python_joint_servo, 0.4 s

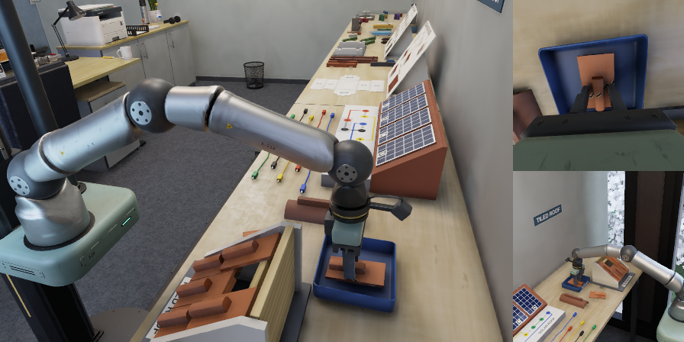R joints -5 57 -6 52 5 67 2, 750 28 26, 8 0 -100, -3 -100 0, 36. Torso joints 404. Camera 771 -515 542, -30 81 -49, 95 32 -6
arm.servo_j([-0.084, 0.999, -0.104, 0.900, 0.092, 1.164, 0.030])
arm.gripper.move(0.036)
torso.move(0.404)

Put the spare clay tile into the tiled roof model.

arm.servo_j([-0.084, 0.930, -0.099, 0.900, 0.085, 1.232, 0.009])
arm.gripper.move(0.040)
